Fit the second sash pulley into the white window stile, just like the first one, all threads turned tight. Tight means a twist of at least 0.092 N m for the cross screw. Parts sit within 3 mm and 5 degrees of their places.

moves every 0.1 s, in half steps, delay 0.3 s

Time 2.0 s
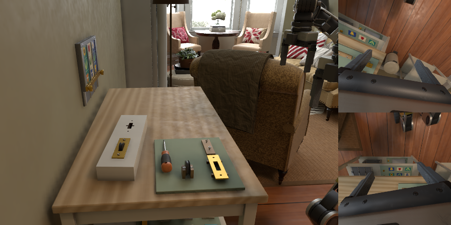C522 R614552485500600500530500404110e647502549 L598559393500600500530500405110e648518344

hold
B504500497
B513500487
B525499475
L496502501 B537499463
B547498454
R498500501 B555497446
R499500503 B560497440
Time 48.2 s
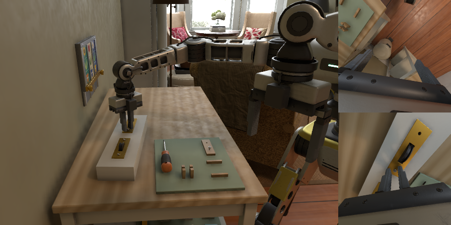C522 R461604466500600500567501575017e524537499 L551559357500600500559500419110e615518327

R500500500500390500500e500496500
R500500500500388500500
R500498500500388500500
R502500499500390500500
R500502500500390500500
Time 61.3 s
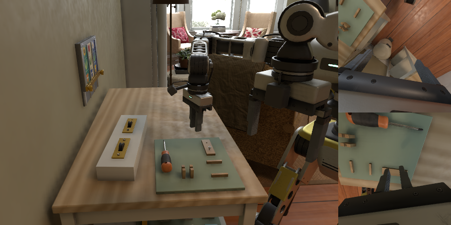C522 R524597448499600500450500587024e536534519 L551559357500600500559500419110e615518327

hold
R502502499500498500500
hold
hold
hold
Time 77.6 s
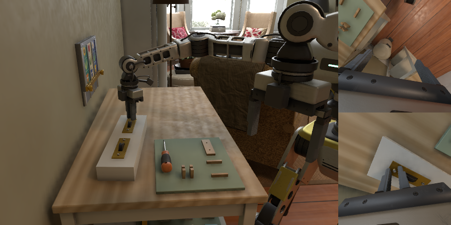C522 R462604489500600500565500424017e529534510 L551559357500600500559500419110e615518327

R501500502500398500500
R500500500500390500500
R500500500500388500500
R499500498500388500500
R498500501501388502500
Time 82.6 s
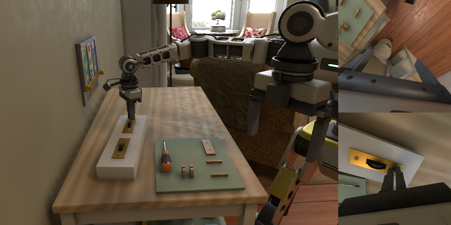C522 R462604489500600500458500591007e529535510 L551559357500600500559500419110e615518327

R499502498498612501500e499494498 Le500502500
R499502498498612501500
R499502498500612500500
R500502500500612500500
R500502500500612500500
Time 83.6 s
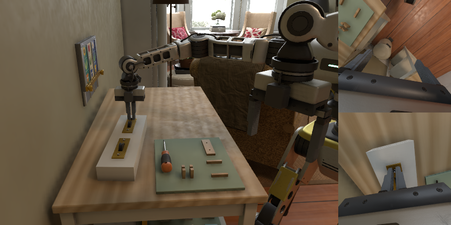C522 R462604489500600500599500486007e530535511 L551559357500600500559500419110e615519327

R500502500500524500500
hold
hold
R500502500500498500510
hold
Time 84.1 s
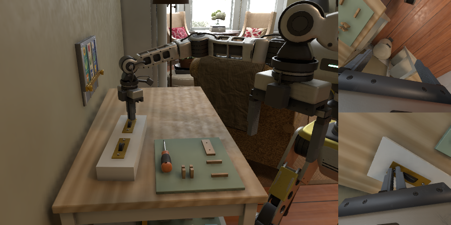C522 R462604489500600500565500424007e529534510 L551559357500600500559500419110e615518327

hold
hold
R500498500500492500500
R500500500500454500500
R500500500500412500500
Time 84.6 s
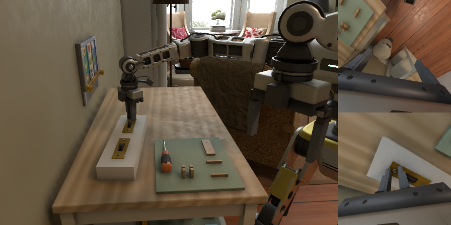C522 R462604489500600500565500424017e529534510 L551559357500600500559500419110e615518327

R498500501500394500500
R498500501500390500500
R500500500500390500500
R499500498500390500500e502498499
R499500498500390500500
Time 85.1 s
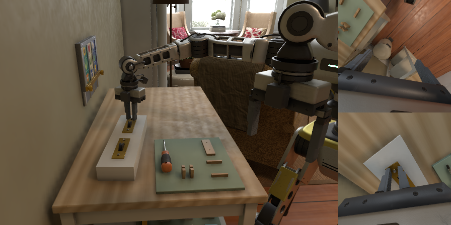C522 R462604489500600500595500470017e529535510 L551559357500600500559500419110e615518327

R499500498498390501500
R500500500500390500500
R500500500501388502500
R500500500500388500500
R500500500500390500500e499496498 Le500502500
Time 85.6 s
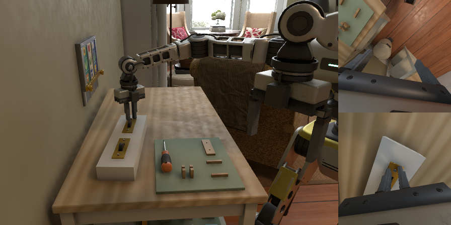C522 R462604489500600499574500568017e529535510 L551559357500600500559500419110e615518326

R500500500500390500500
R499498498500390500500
R500500500500390500500
R500502500500390500500
R502500499500390500500
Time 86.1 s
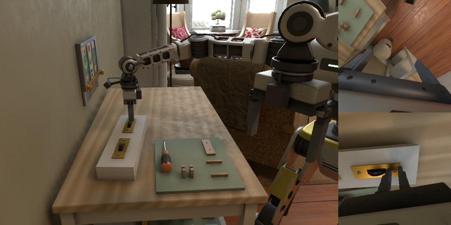C522 R462604489500600500477500597017e529535510 L551559357500600500559500419110e615519326

R502500499500390500500
R501500502500390500500
R501500502500390500500e500496500 Le502500499
R500500500500390500500
R499500498500396500482
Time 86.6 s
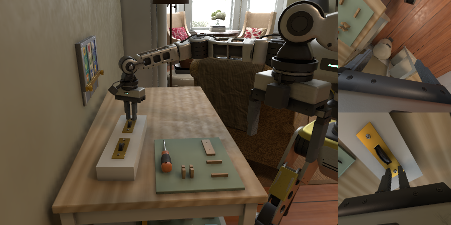C522 R462604489500600500404500529017e529536511 L551559357500600500559500419110e615519327

R500500500500436500500
R501500502500478500500
hold
R500500500500508500500
R500500500500548500500
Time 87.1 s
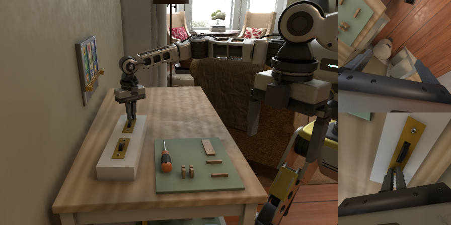C522 R462604489500600500418500443008e530536511 L551559357500600500559500419110e615518327

R500500500500588500500
R500500500500606500500
R500500500500610500500
R500500500500610500500e499492496 Le500500500
R500500500500610500500
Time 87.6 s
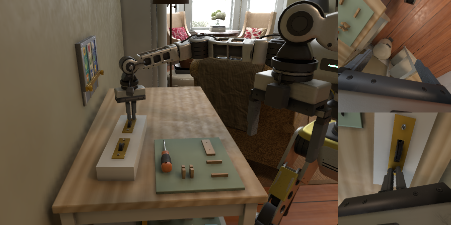C522 R462604489500600500404500472008e530536511 L551559357500600500559500419110e615518327

R500500500500612500500
R500500500500610500500
R500500500500610500500
R502500499500610500500
R502500499498610501500
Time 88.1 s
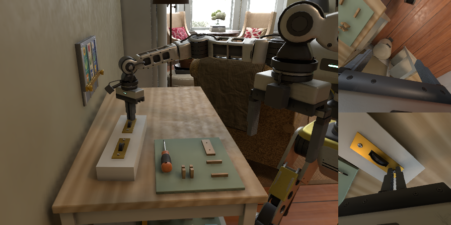C522 R462604489500600500428500570008e529536510 L551559357500600500559500419110e615518327

R502500499498610501500
R502500499499610498500e499494496 Le500500500
R502500499499610498500
R502500499499610498500
R501500497500612500500
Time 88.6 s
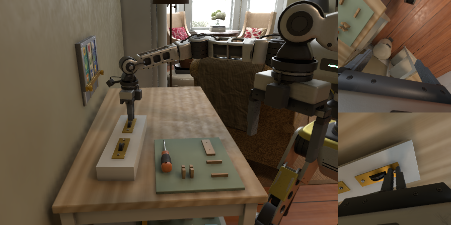C522 R461604489499600500525500597008e530536511 L551559357500600500559500419110e615518327

R501500497500612500500
R501500497498610501500
R501500497498610501500e501492497
R501500497498610501500
R501500497500610500500
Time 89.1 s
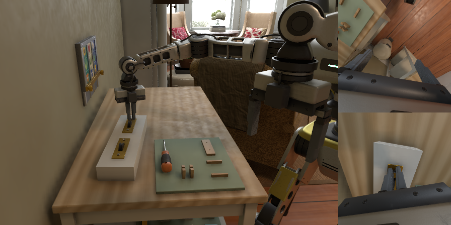C522 R462605489500600500597500526008e529535510 L551559357500600500559500419110e615518327

R499500498499602498500
R499500498497564499500
R499500498498522501500
hold
hold
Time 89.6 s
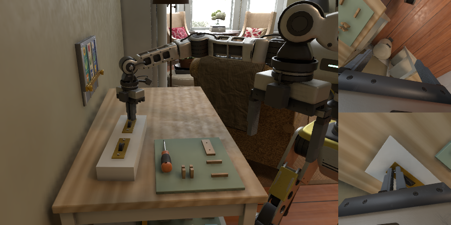C522 R462605489501600500568500427008e529534510 L551559357500600500559500419110e615518327

R499500498500500500510
R499500498500500500509
hold
hold
R501500502500492500500
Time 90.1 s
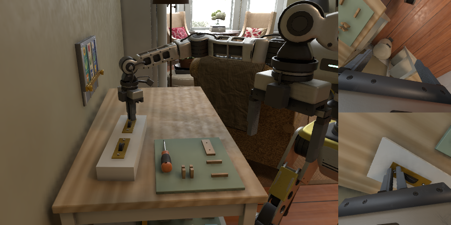C522 R462605489500600500565500424018e529534510 L551559357500600500559500419110e615518327

R500500500500452500500
R498500501500412500500
R498500501500394500500
R500500500501390502500
R500500500501390502500
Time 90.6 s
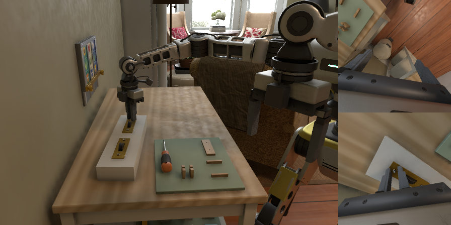C522 R462605489500600500576500435017e529535510 L551559357500600500559500419110e615518327

R500500500500390500500
R498500501500390500500e499496496
R497500499500388500500
R499500498500388500500
R502502499500390500500
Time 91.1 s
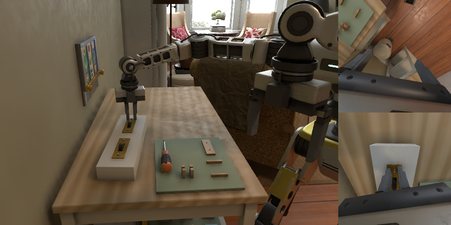C522 R462605489500600500595500532017e529536510 L551559357500600500559500419110e615518327

R500500500500390500500
R500500500500390500500
R500500500500390500500
R500500500500390500500
R500500500500390500500
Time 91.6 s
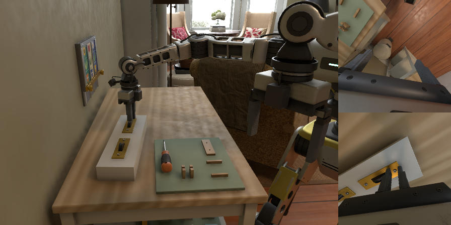C522 R462605489500600500519500598017e529536510 L551559357500600500559500419110e615518326

R500500500500390500500e501494502 Le501500502
R502500499500390500500
R501498497498390501500
R501500502500390500500
R501500502500388500500
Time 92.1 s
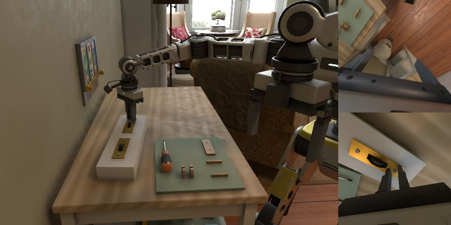C522 R462605489500600500424500565017e529536510 L551559357500600500559500419110e615518327

R500500500500388500500
R500500500500398500483
R500500500500438500500
R500500500500478500500
hold
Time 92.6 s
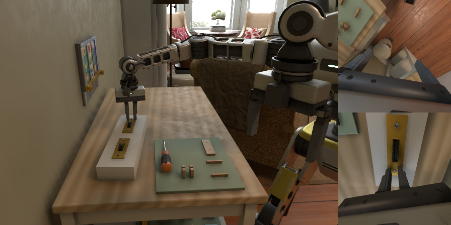C522 R462605489500600500406500466017e530537511 L551559357500600500559500419110e615518327

hold
hold
hold
hold
R500500500500508500500
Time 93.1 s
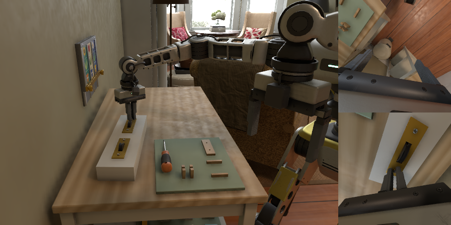C522 R462605489500600500419500441008e530537511 L551559357500600500559500419110e615518327

R500500500500546500500
R500500500500588500500e497494499
R500500500500606500500
R500500500500610500500
R500500500500610500500
R500500500500610500500
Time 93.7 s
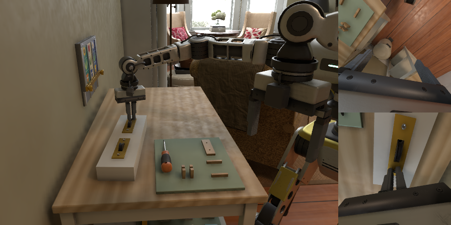C522 R462605489500600500404500472008e530536511 L551559357500600500559500419110e615518327

R500500500500612500500
R500500500500612500500e499494498 Le501500502
R500500500499610498500
R502500499499610498500
R502500499500610500500
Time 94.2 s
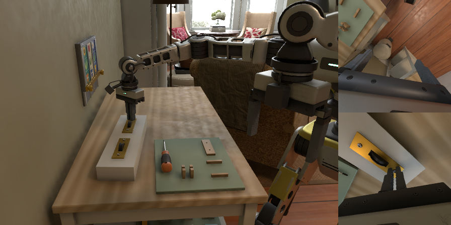C522 R462605489500600500428500570008e529536510 L551559357500600500559500419110e615518326

R502500499500610500500
R502500499500610500500
R502500499500610500500
R502500499500610500500e499494498
R501500497498610501500 Le497506499
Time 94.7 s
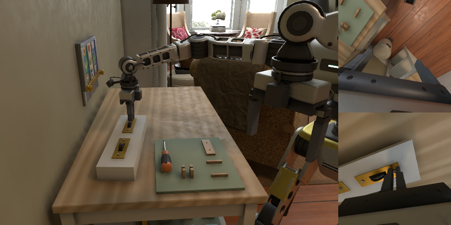C522 R462605489500600500525500597008e529536510 L551559357500600500559500419110e615518327

R501500497498610501500
R501500497499610498500
R501500497499610498500e499494496 Le500500500
R501500497498610501500
R499500498498612501500
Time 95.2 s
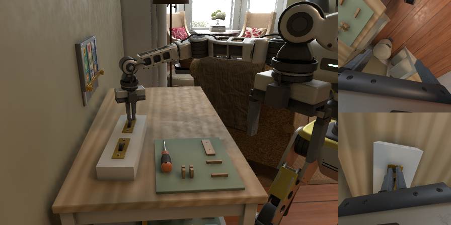C522 R462605489499600500596501526008e529535511 L551559357500600500559500419110e615519326

R500500500499604498500
R501500502499564498500
R502500499500522500500
hold
hold
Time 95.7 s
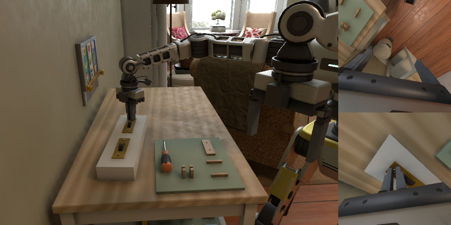C522 R462605489500600499572500431008e529535510 L551559357500600500559500419110e615519326

R500500500500500500510
R500500500500500500509
hold
hold
R501496502500498500500
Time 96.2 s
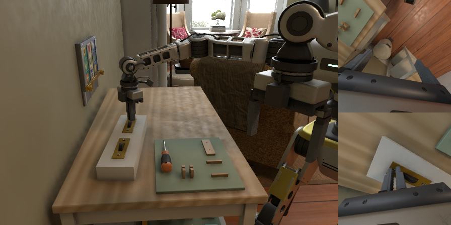C522 R462605489500600499565500424017e529535510 L551559357500600500559500419110e615519326

R503476501502492499500
R503452497502482499539
R510444481506456500500
R520450467510430498500
R524470455512420498500e499484496
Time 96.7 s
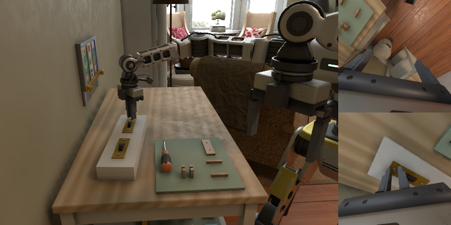C522 R462601489500600500568500427017e530534511 L551559357500600500559500419110e615519326

R527490452511418496500e497484492
R527498452512416493500
R528500454512418491500
R526500454510418488500
R525500457512418487500
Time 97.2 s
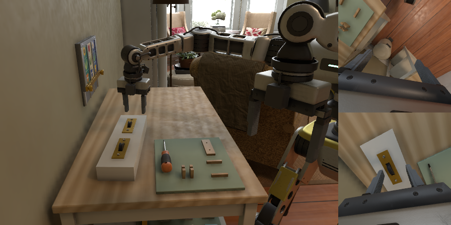C522 R468593479499600510599502487056e530530511 L551559357500600500559500419110e615519327

R525500459512420487500
R523500459512420485500
R523500459511420483500
R523500459512420481500e488486468
R521500460513420478500
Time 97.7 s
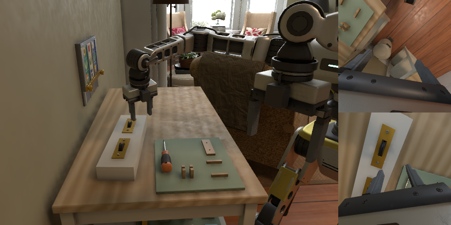C522 R475592466498598520579489560056e527529506 L551559357500600500559500419110e615519327

R521498460512420476500
R524500461512420476500
R523498459512422474500
R523498459511424472500
R525500459511424472500
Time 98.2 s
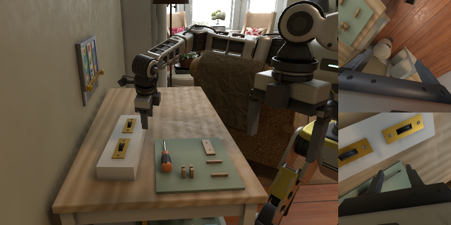C522 R481592455498595531511470595056e524526497 L551559357500600500559500419110e615519327

R525502459512422470500
R525504457513424467500
R526512454513426465500e493500447
R526520454513426465500e495500440
R526528454514426463500e497510439
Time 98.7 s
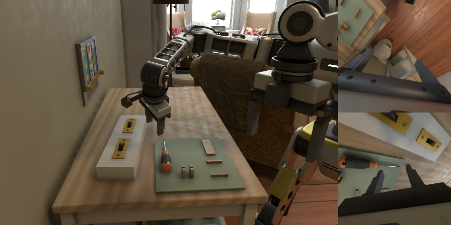C522 R489592443497591541431468565056e521526483 L551559357500600500559500419110e615519327

R524536455512428464500
R521538464510442469500
R516534473508458476500
R508520486503476486500
R503506497500492496500
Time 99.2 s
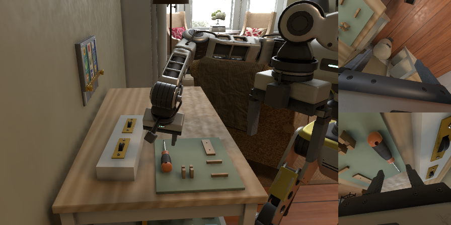C522 R495600431497587549401491508056e520528470 L551559357500600500559500419110e615519327

hold
hold
R499514498500502500500
R499530496
R501538497
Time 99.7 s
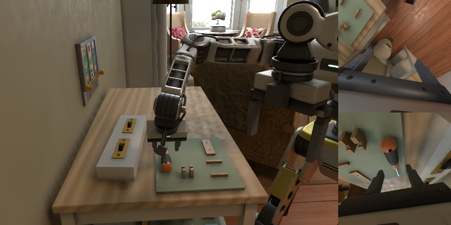C522 R497603429497586551400500493056e520531465 L551559357500600500559500419110e615519327

R502536499
R500532500
R498526501
R500516500
hold
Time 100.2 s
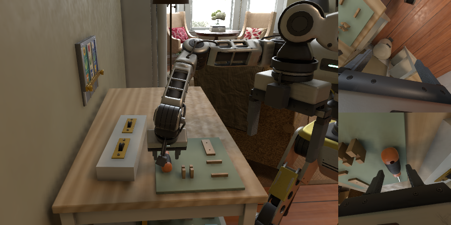C522 R497611428497586551400500494056e520535463 L551559357500600500559500419110e615519327

hold
R500498500500500500460
R500498500500500500460
R500500500500500500460
R500500500500500500490
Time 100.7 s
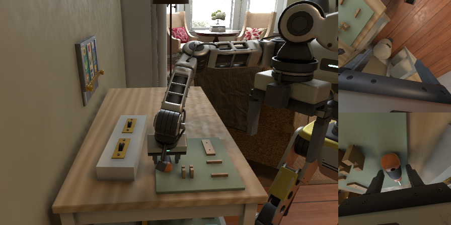C522 R497614428497586551400500494056e520537462 L551559357500600500559500419110e615519327

R500500500500500500490
R500500500500500500490
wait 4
R500476500
R500448500499502503500
R497420499493506511500
R496404500487510518500
R488396509481514528500
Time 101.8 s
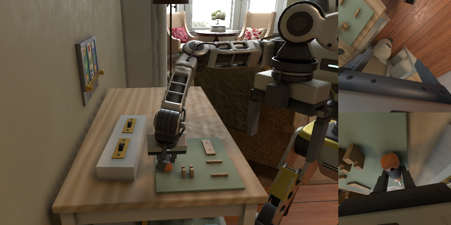C522 R497612428497586551400500494032e520536462 L551559357500600500559500419110e615519327

R480398522473520536500
R467414544464524541500e518458611
R456434565460526542500e528476628
R449450581453528541500
R446460584448530538500
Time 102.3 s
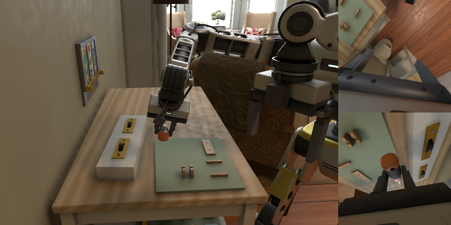C522 R494587430483591538403479507032e521522478 L551559357500600500559500419110e615519327

R445464587445530535500
R445464587442528532500
R445462589440526529500
R445462589439524525500
R447462588441520520500
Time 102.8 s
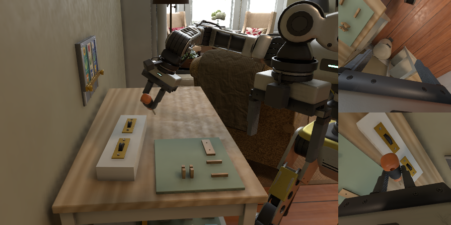C522 R481572451454589504423458548032e534526516 L551559357500600500559500419110e615519327

R450462589444516515500
R451468586448514511500e553546527
R456482578459510509500e538538516
R471510549472506506500
R489532523486502503500
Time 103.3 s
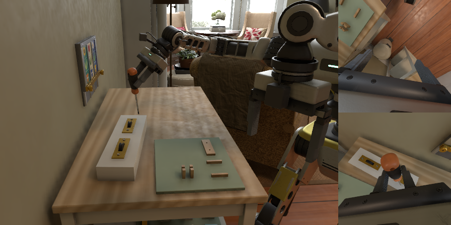C522 R466562476434569470444482581032e556542537 L551559357500600500559500419110e615519327

R498524507
R500508500
R499500498499500498500
hold
hold
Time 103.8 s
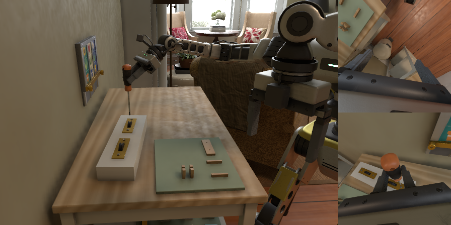C522 R459564488429557458449499586032e562548540 L551559357500600500559500419110e615519326

R507510502500494500500
R510520503497486499500
R506524504
R503520501
R502512499
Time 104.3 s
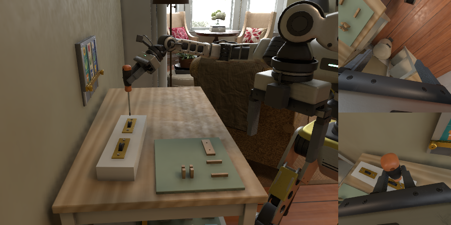C522 R460565487430557457447500585032e563548540 L551559357500600500559500419110e615518326

hold
R500504500500510500500
R500504500500520500500
R500504500499524498500
R499504503499524498500
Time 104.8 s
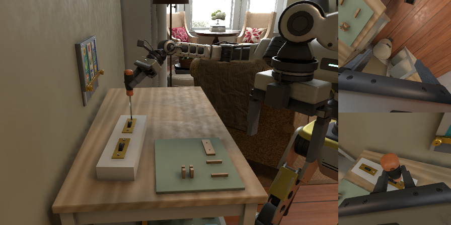C522 R461569488432557453444501583032e564549540 L551559357500600500559500419110e615518326

R499504503499524498500
R499504503499524498500
R499504503499524498500
R499504503499524498500
R500504500499516498500
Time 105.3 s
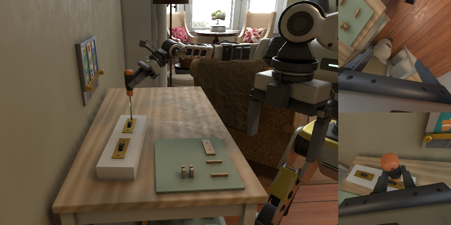C522 R460569488424557468462501592032e564548541 L551559357500600500559500419110e615519326

R500504500
hold
hold
R500502500499494498500e499508498
R500498500499488498500
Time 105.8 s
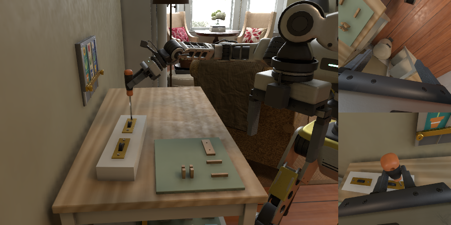C522 R460569488420557479475501597032e563547540 L551559357500600500559500419110e615519326

R500490500500490500500
R501478497
R500468487500498500500
R498464471500494500500
R496476448500488500500
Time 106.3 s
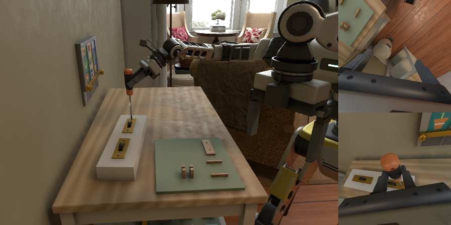C522 R460567489422557474469501595032e564548540 L551559357500600500559500419110e615519326

R495490429500484500500
R494500421500482500500
R497502424498482501500
R498508443498486501500
R499514462500490500500
